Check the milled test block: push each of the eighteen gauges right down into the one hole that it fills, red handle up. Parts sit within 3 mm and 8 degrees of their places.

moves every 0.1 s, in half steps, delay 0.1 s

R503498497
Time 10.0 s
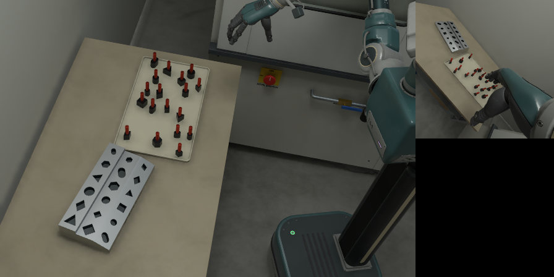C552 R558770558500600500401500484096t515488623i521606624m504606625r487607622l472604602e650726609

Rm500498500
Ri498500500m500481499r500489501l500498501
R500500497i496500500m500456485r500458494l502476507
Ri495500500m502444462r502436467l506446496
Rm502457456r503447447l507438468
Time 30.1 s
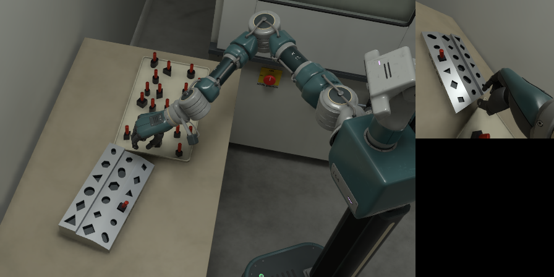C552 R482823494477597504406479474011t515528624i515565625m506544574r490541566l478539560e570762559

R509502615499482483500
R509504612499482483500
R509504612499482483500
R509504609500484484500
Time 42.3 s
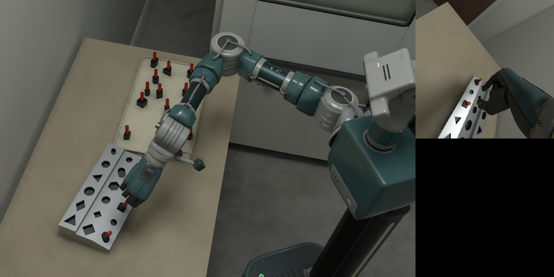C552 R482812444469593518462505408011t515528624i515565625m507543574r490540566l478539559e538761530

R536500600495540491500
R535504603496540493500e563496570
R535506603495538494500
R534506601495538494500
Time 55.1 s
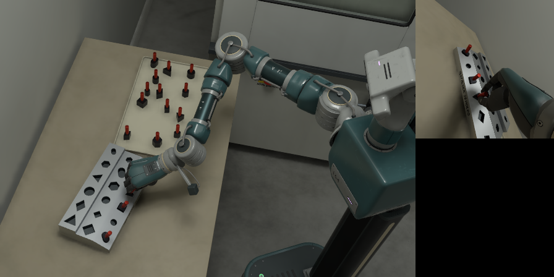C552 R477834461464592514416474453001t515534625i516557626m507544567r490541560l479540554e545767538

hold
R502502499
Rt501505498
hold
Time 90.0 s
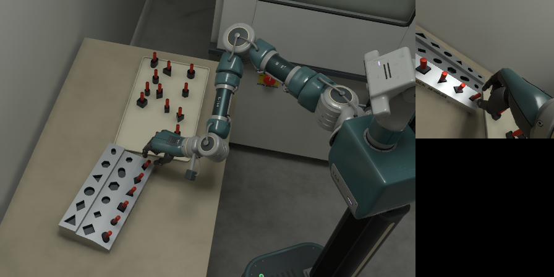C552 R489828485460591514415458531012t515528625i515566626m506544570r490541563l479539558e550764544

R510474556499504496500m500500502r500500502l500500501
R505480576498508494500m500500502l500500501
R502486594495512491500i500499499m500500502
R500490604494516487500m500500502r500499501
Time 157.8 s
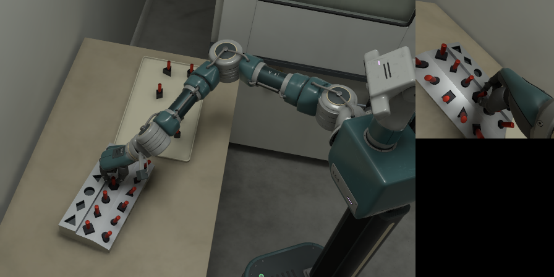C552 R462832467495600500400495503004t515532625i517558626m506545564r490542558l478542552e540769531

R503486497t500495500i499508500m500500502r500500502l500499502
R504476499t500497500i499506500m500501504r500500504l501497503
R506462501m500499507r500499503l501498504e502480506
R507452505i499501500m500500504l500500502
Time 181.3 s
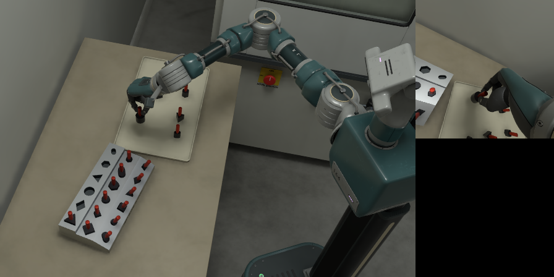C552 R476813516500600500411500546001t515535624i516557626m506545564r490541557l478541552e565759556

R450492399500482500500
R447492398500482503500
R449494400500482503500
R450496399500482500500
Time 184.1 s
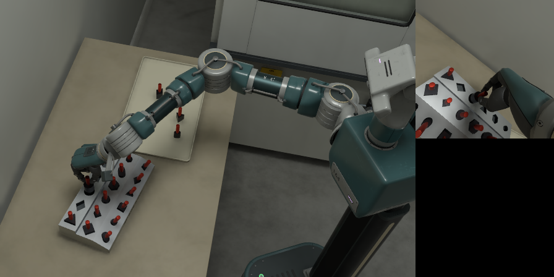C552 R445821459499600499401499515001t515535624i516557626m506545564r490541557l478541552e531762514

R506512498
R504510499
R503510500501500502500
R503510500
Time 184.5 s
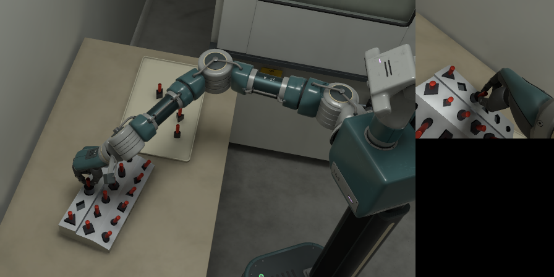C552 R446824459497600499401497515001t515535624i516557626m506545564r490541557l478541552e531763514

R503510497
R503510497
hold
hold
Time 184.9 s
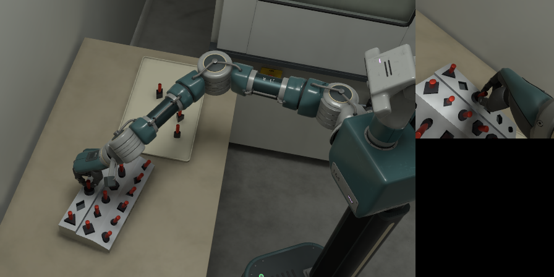C552 R446827459496600500401496515001t515535624i516557626m506545564r490541557l478541552e531764514

hold
R503504500
R503510500
R504510499
R503504497
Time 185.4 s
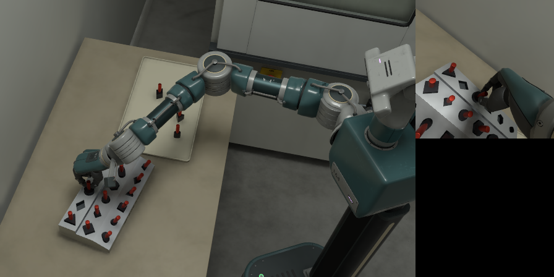C552 R446828459496600500401496515001t515535624i516557626m506545564r490541557l478541552e531765514

R503500497
R503500500
hold
hold
Rt500504499i501496499
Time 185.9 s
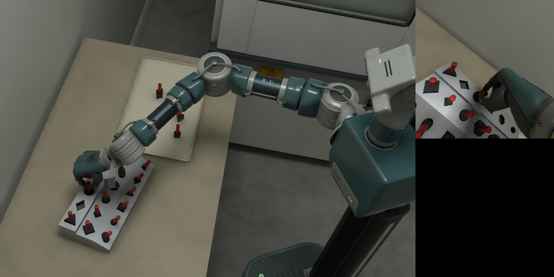C552 R446829459496600500401496515001t515535624i516557626m506545564r490541557l478541552e531765514

R504498499t499500500i500500501
Rt500499500i500501500
Rt500498500i500501499
R502496499t500497500i500501499
R502494499t500497500i499503499
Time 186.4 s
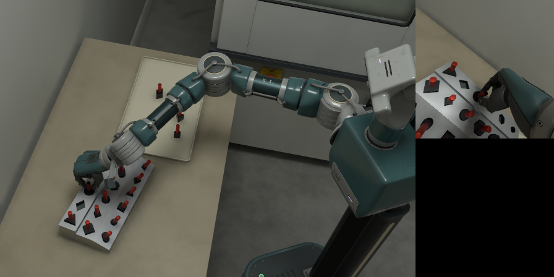C552 R446829459496600500401496515004t515533624i516559626m506545564r490541557l478541552e531765514

R503486497t500495500i499508500m500500502r500500502l500500502
R504478499i499506500m500497504r500500504
R506462501m500498505r500499503l501497504e502480506
R507454505m500500503r501498504l500499503
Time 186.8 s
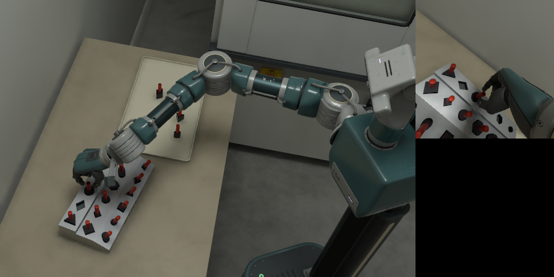C552 R446826459496600500401496515011t514529624i515566626m506543567r490541560l478541554e531764514

R512454518m500500502r501498504l500500503
R519466539500498500500i500499500m500500502r500499503l500500503
R529474564500494500500m500500502r500500502
R537484583500490500500m500500502r500501502l501499502
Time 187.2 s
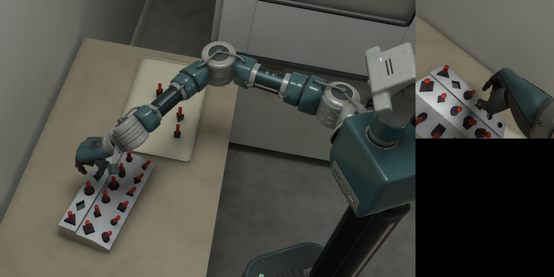C552 R448818464496600500401496514011t514528624i515566626m507543570r490539564l478540558e533760519

R543490597499484498500m500500502
R545498602500480497500m500500502
R545504605500478497500m500500502
R547508604500478497500
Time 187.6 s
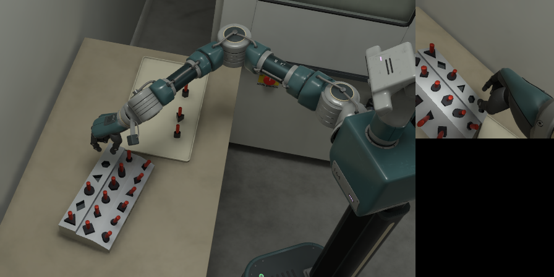C552 R457816485497600499400497502011t514528624i515565626m507543572r491540566l479539559e544760538

R545508605500480500500m500501502
R545508605500480500500
R546510607499478498500
R546512607500478497500
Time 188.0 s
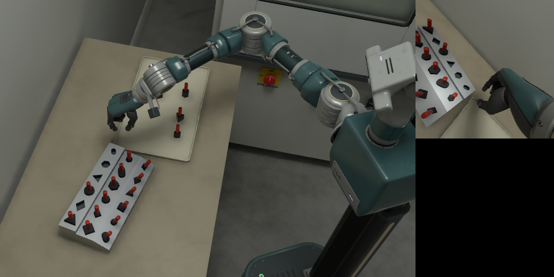C552 R466818507497600499401497487011t514528624i515565626m507544574r491540566l479539559e560759553

R546512607502478499500
R547510604502478499500e565502535
R545510605500478500500e560504529
R545510605500478500500e553500524
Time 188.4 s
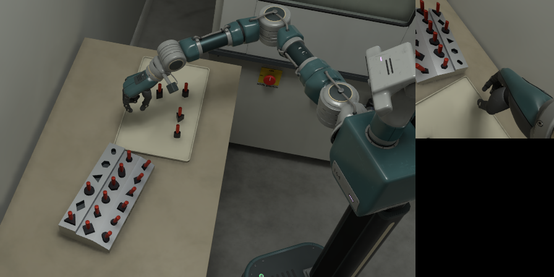C552 R475821529498600499404498472012t514528624i515565626m507544574r491540566l479539559e575759562

R545510605502478499500e545496517
R547512604502480499500e536500512
R543512597502484499500
R538512588502488499500
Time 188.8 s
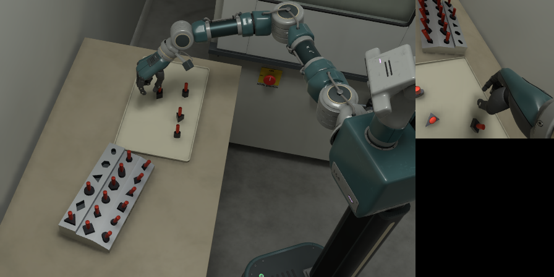C552 R484824551499600500409499459012t514528624i515565626m507544574r491540566l479539559e585759566

R532510570500492500500
R526510554500494500500
R517510533
R510512515
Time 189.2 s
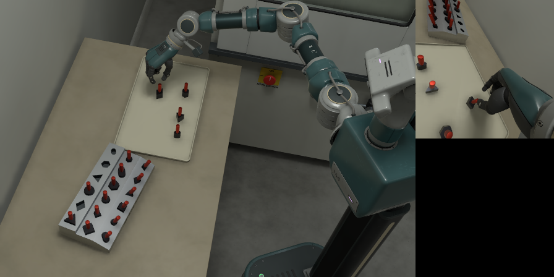C552 R490826565499600500411499454012t514528624i515565626m507544574r491540566l479539559e589758567

R504512502
R502506499
hold
hold
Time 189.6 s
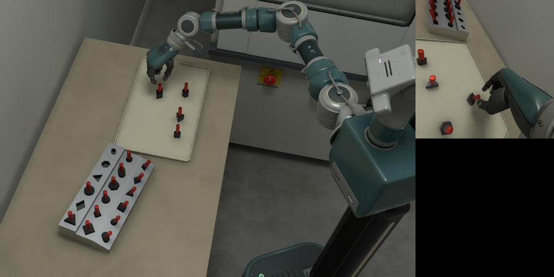C552 R490829566499600500411499453012t514528624i515565626m507544574r491540566l479539559e589758567

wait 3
R503510497
R504522499
R504534499
R503534497
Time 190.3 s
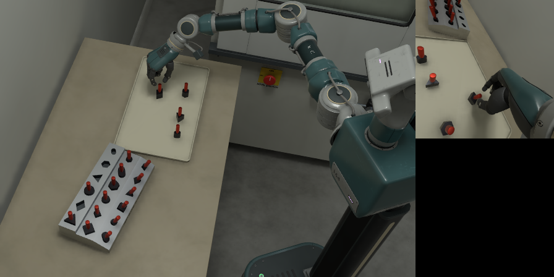C552 R491832566499600500411499453012t514528624i515565626m507544574r491540566l479539559e588759567

R503528497
R503518497
R503508497
hold
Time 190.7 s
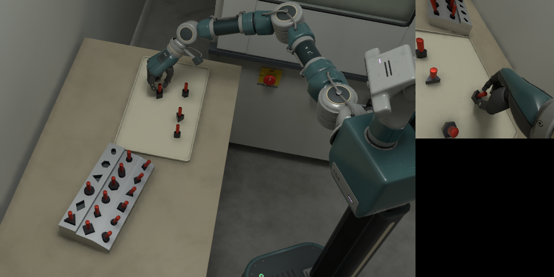C552 R491838566499600500411499454012t514528624i515565626m507544574r491540566l479539559e586759566

R502498499
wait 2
Rt500503500i500496500
Rt501505500i501493500
hold
Rt500505500i501493500
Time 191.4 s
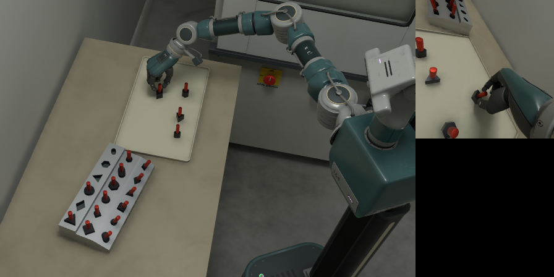C552 R490838566499600500411499454008t515530624i515562626m507544574r491540566l479539559e586759566

Rt500504500i501493500
Rt500504500i500496500
Rt500502499i500495498
Rt501507497i502491496m500500497r499501498l500500498
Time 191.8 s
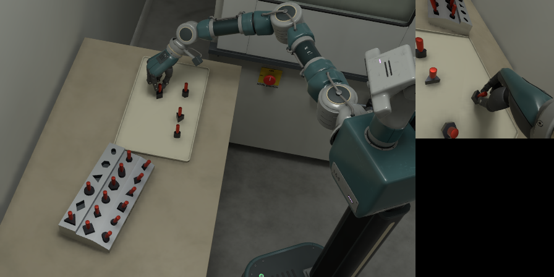C552 R490838566499600500411499453002t515533625i516557627m507544574r491540566l479539559e586759566

Ri502491496r500500497
R503492497t501509497i502491497m500500497l501500497
R503484497t501509498m500500497r500500497
R503474495m500500497r500500497l501501498
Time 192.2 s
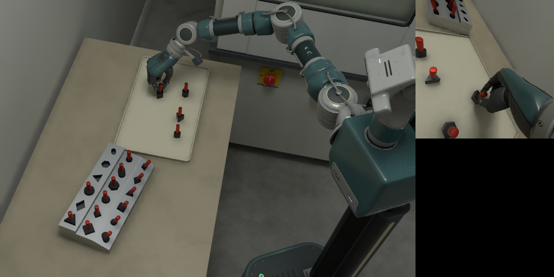C552 R490838566499600500411499453001t515533624i517556626m507544571r490540563l479539557e586759566

R501468492500502500500m500500497l500500498
R495464478m500500497r500500497l500500498
R487462459500500500500
R478464435500498500500m500500497l500501498
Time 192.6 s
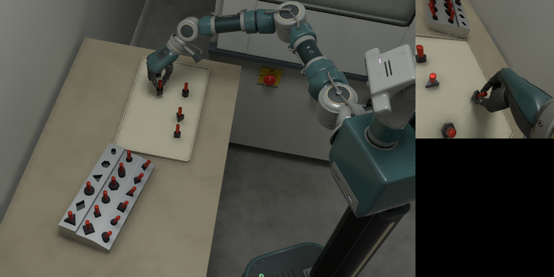C552 R490832565499600500411499454001t515534624i517556626m507544568r490540560l479539555e588759567

R468468417500496500500r499501498
R463474401500496500500
R460476395500496500500
R459478394500494500500
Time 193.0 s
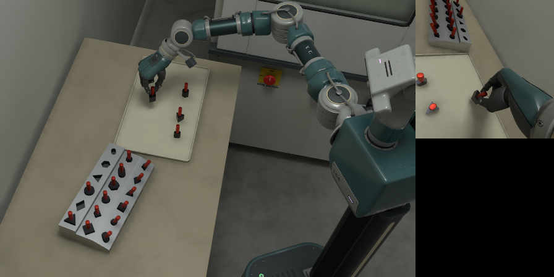C552 R484826549499600500412499452001t515534624i517556626m507544565r490541558l479540553e584759565

R459478394500494500500m500501499r500502499l500501499
R461478392500494500500
R459478391500494500500
R459476394498494501500
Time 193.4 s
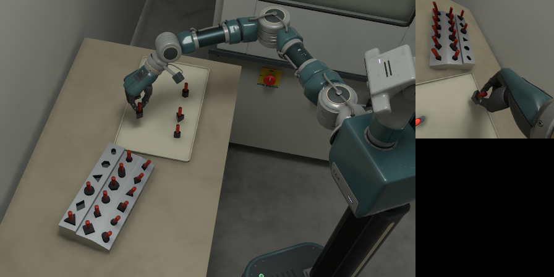C552 R475822528500600500414500449002t515534624i517556626m507545564r490542557l478541552e573761561

R459478394e434504461
R459478394501496502500e435498455
R461478392501494502500
R462478394500494500500
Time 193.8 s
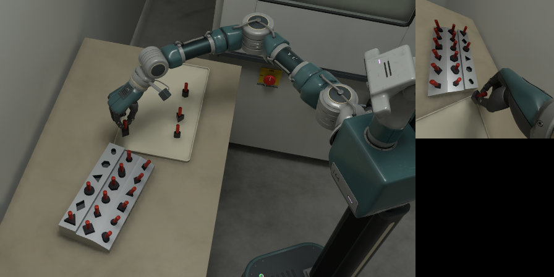C552 R465818506499600499416499446002t515534624i517556626m507545564r490543557l478541552e560762553

R460478395500494500500
R459476394500494500500
R461478392500494503500
R461478392500494503500e441494422
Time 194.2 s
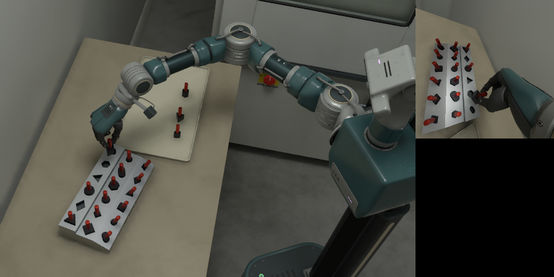C552 R456814484500600500418500442002t515534624i517556626m507545564r490543557l478541552e546762541

R462480394500494500500e442488413
R460484395500496500500
R464494400501496502500t502508498
R470508413
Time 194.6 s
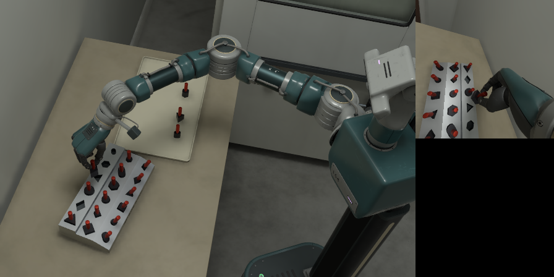C552 R447810462500600500421500439002t515534624i517556626m507545564r490543557l478541552e535760523

R477524431500498503500
R484536456
R494542477
R498536491
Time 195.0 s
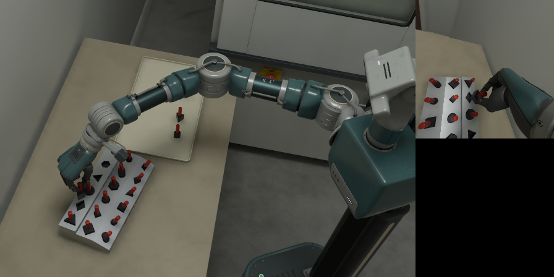C552 R442815447500600500422500438002t516534624i517556626m507545564r490543557l478541552e529763509

R502524496
R503512497
R504506499
hold
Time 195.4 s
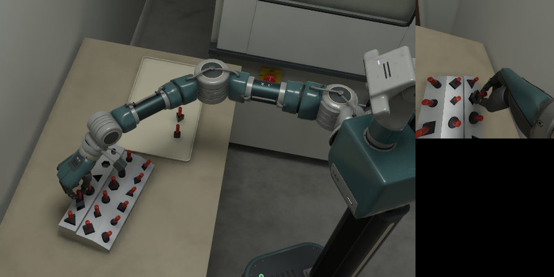C552 R441821446499600499422499438002t516534624i517556626m507545564r490543557l478541552e529766507

hold
R504498499
hold
hold
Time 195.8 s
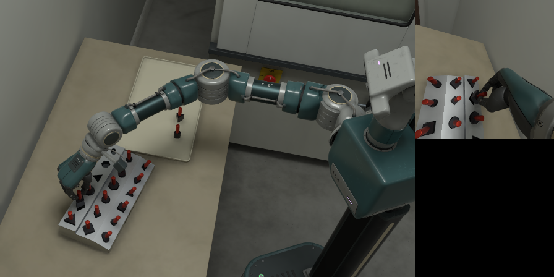C552 R441821446499600499422499438002t516534624i517556626m507545564r490543557l478541552e529766507

R502504499500498497500
R500510500502498496500
R502512499
R503510497
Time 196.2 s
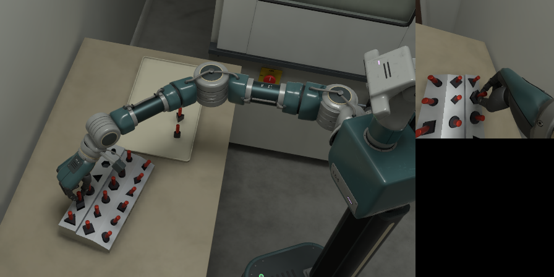C552 R440823447501600500422501437002t516534624i517556626m507545564r490543557l478541552e528767506

R504510499
R503510500
R502510499
R503510497
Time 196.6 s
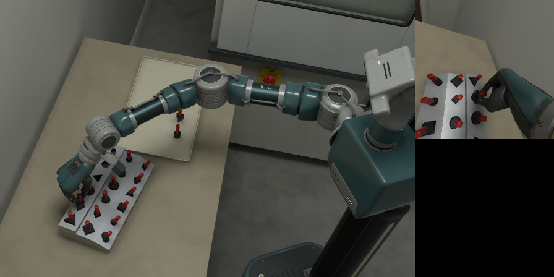C552 R440826447501600500422501437002t516534624i517556626m507545564r490543557l478541552e528768505

hold
R504500499
hold
hold
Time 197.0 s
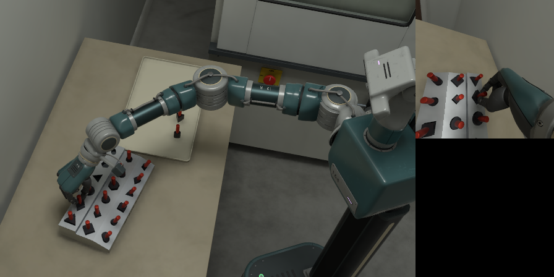C552 R440827446501600500422501437002t516534624i517556626m507545564r490543557l478541552e528769504

R504502499
R504508499
R504510499
R504506499
hold
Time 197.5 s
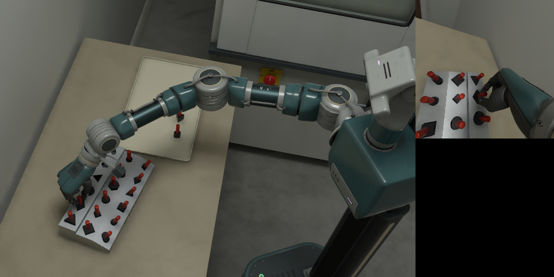C552 R440829446501600500422501437002t516534624i517556626m507545564r490543557l478541552e528770504

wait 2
Rt501504499i500496499
Rt500501500i500501500
R502498499t500499500
Rt500498500i500501500
Rt500497500i500502500
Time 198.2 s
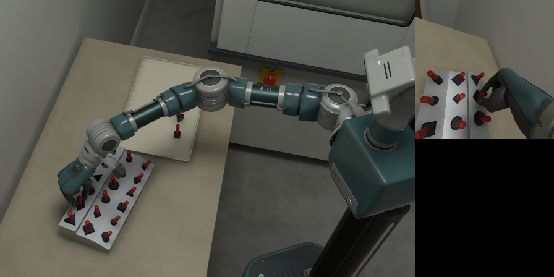C552 R440829447501600500422501437004t516533625i517558626m507545564r490543557l478541552e528770504

R504494499t500497500i500503500
R504486499t500494500i499508500m500500502r500500502l500499502
R504476499t500497500m500497504r500500504l501498505
R504462499t500499500m500498505r500499504e497478500
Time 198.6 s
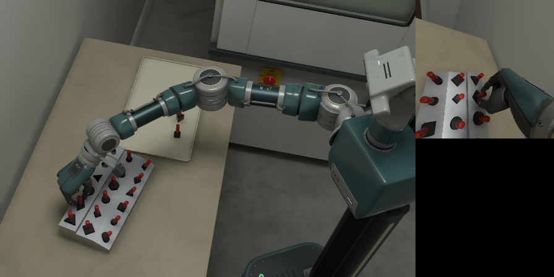C552 R440827446501600500422501437011t516528625i516563626m507545565r490542558l478541553e528770504

R505452503t499501500m500500503r500500504l500500503
R514452520500502500500i499500499m500500502r500498504l500500503
R525462539500504500500m500500502l500500502
R538474562500512500500r500498503
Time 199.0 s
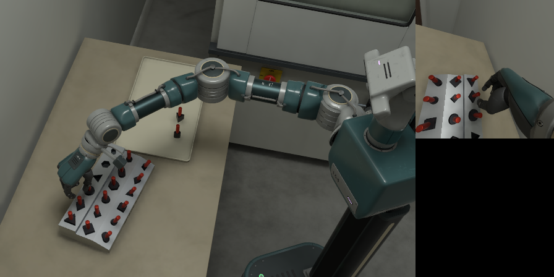C552 R442819449501600500422501438011t515528625i515566626m507543569r490541563l478540558e529765507

R549482579500518500500m499500502r500500502l501500501
R557490591500526500500m499500502
R562496597500532500500m500500502
R563502598500536500500m500500502e559488591
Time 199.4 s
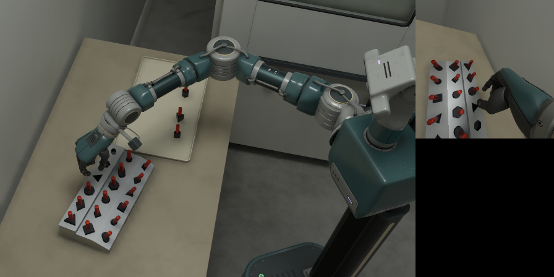C552 R452816466500600500413500450011t515528625i515566625m506543572r490540566l479540559e536762526

R561504600500538500500
R560506598499538498500m500501502
R561508600500538497500
R561510600502536499500
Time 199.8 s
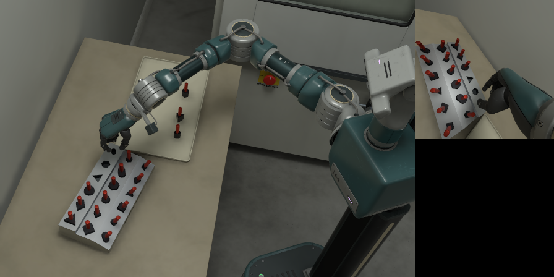C552 R464817487500600499403500475011t515528625i515566625m506543574r490540566l479540559e550760544

R561508600502536499500
R561508600500536500500
R561508600500538500500
R560508598501538502500
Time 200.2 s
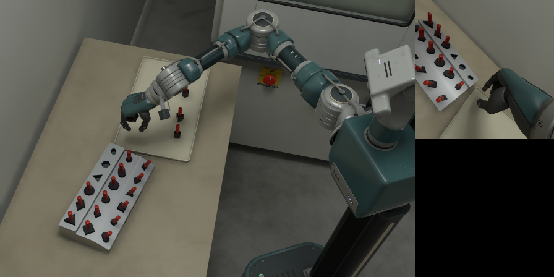C552 R476819508500600499400500501012t515528625i515566625m507544574r490540566l479540559e565760557

R560508598502536499500
R563510598502536499500
R561508600502536499500
R561510600500536500500e576498523
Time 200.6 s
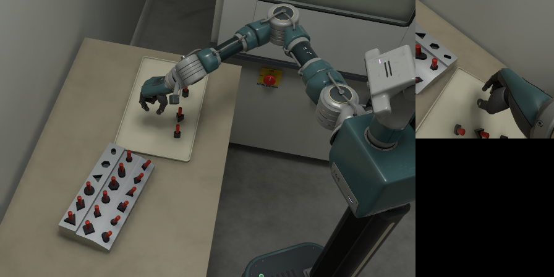C552 R489821529499600500404500528012t515528625i515566625m507544574r490540566l479540559e581760564

R561508600500538500500e573500520
R563510598503538500500e571500517
R560508598503536500500e565496513
R558512592500528500500e563496508
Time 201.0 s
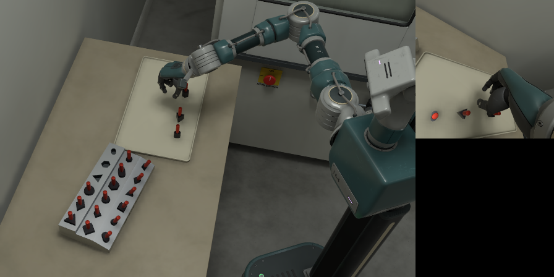C552 R501823549499600500415499552012t515528625i515566625m507544574r490540566l479540559e597759568

R551512585500522500500e559496506
R543512568500514500500
R532508551
R521510532502502499500
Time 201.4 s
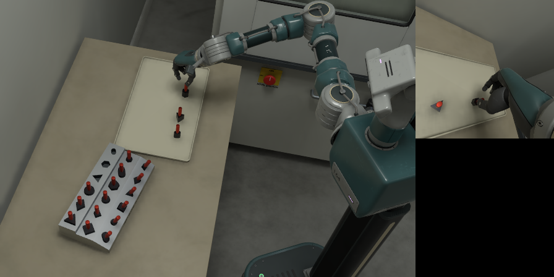C552 R511826566499600500423499563012t515528625i515566625m507544574r490540566l479540559e609758570

R511512517
R503512503
R500508500
hold
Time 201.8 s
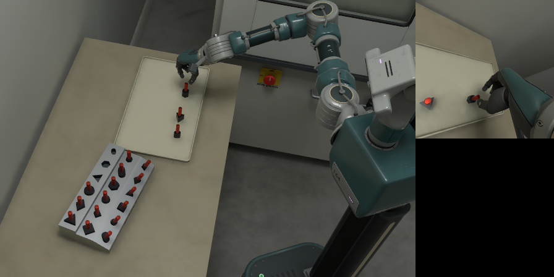C552 R513828569499600500423499564012t515528625i515566625m507544574r490540566l479540559e612758570

hold
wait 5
R499500496
hold
hold
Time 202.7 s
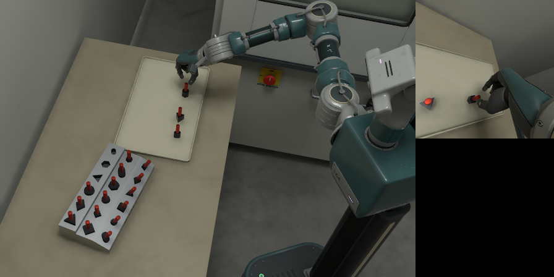C552 R512829569499600500423499564012t515528625i515566625m507544574r490540566l479540559e611758570

hold
R504510499
R504522499498500501500
R503534497
R503536497
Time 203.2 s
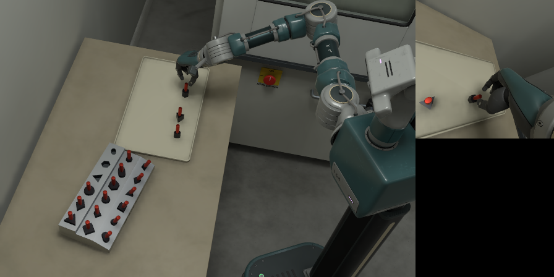C552 R513831569499600500423499564012t515528625i515566625m507544574r490540566l479540559e611758570

R502530499
R502520499
R502510499
hold
